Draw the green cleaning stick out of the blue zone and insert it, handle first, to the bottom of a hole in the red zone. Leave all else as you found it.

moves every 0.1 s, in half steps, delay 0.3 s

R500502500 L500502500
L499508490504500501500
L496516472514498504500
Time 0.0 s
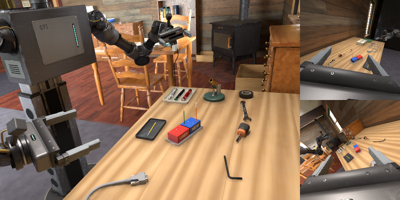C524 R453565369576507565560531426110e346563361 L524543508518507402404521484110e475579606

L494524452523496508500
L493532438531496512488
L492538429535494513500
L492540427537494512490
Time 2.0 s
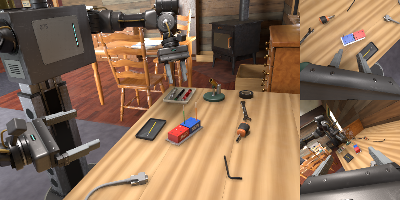C524 R453565369576507564560531426110e346563361 L517573450509591461402501480045e516523538

L502522485e488484474
Le496486493
hold
hold
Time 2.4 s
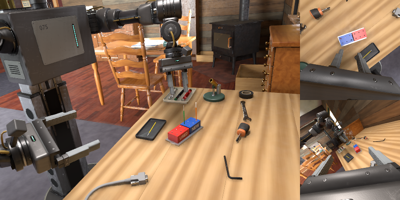C524 R453566369576507565560531426110e346564361 L517580442506597475403500477042e510513519

hold
hold
hold
hold
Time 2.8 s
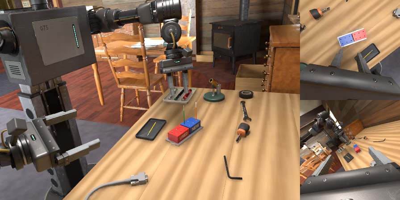C524 R453565369576507565560531426110e347564361 L517580442506597475403500477042e510513519

hold
L500504500
hold
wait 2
L500516492500500500494e495492489
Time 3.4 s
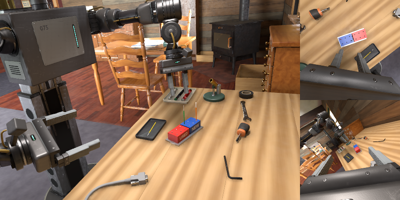C524 R453565369576507564560531426110e347564361 L517581442506597475403500477042e510513519

L503530480500500500483e493494483
L504546470e487496470
L507554465500500500479e483504463
L505562467e480518460
L506558469
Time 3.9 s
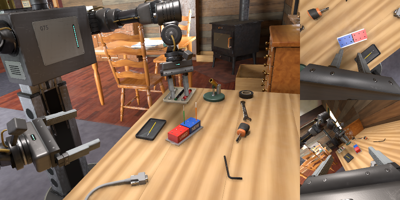C524 R453565369576507565560531426110e347564361 L517583440506597475403500477039e509512517

L504552478
L504540486
L502528493
L503516495
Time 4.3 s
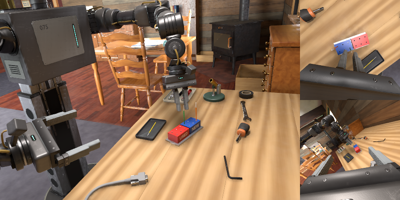C524 R453565369576507565560531426110e347564361 L518594433506597475403500477018e506516509

hold
hold
hold
L500502500500500500482
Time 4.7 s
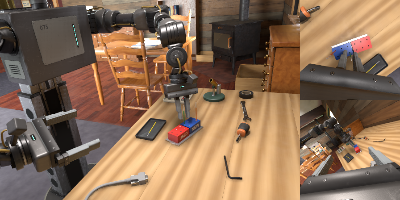C524 R453565369576507565560531426110e347563361 L519600431506597475403500477018e504520507

hold
hold
hold
hold
hold
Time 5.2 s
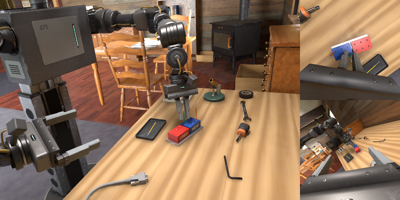C524 R453565369576507564560531426110e346563361 L519600431506597475403500477007e504520507

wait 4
L501492502
L501480502
L501466502
L498460501
L491460492
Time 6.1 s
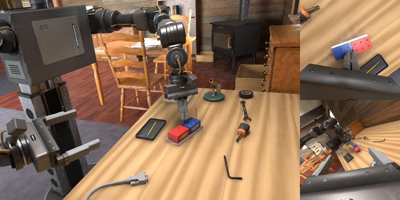C524 R453565369576507565560531426110e346563361 L519600431506597475403500477002e504519507

L483466484
L477484477
L477504477
L485518485
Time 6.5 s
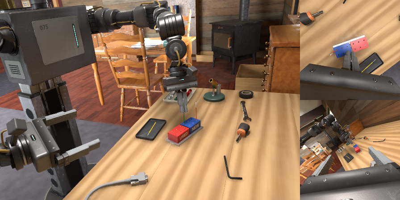C524 R453565369576507565560531426110e347563361 L519592431506597475403500477002e504515507

L494520493
hold
L500506500
L500502500
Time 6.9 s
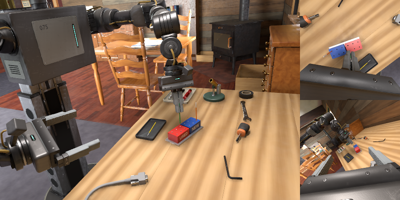C524 R453565369576507565560531426110e347563361 L515591427506597475403500477002e502514503

hold
hold
hold
L501504502
L501508502
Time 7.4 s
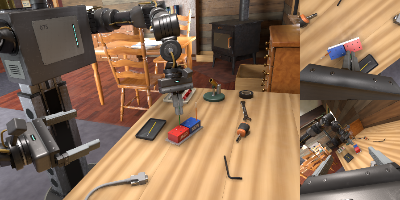C524 R453565369576507565560531426110e347563361 L514593426506597475403500477002e502515503

hold
L500508500
L500508500
L500508500
L500506500
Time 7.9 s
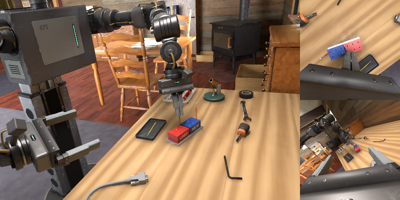C524 R453565369576507564560531426110e346563361 L514594427506597475403500477002e502516503

L500508500
L500510500
L501512502
L501514502
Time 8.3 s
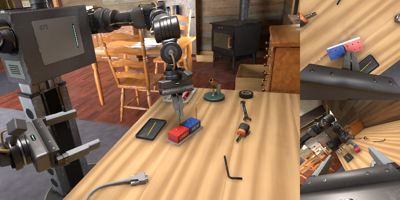C524 R453565369576507565560531426110e347563361 L514595426506597475403500477002e502516503

L500514500
L500514500
L500514500
L500514500
